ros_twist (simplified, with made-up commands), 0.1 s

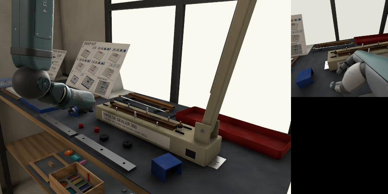R 383 -293 68, 73 0 -68, -3 -100 -3, 15, tips 15 26 124, 15 68 125, 6 43 74. Base. Camera -293 -224 310, 87 -39 -28, -40 -92 3

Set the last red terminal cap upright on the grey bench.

twist: {linear: {x: -0.002, y: -0.005, z: 0.048}, angular: {x: 1.25, y: 0.39, z: -0.54}}
gripper: {position: 0.016}
thumb: {thumb_x: 0.000, thumb_y: 0.000, thumb_z: 0.000}
index: {index_x: 0.000, index_y: 0.000, index_z: 0.000}
middle: {middle_x: 0.000, middle_y: 0.000, middle_z: 0.000}
cmd_vel: {linear: {x: 0.000, y: 0.000}, angular: {z: 0.00}}
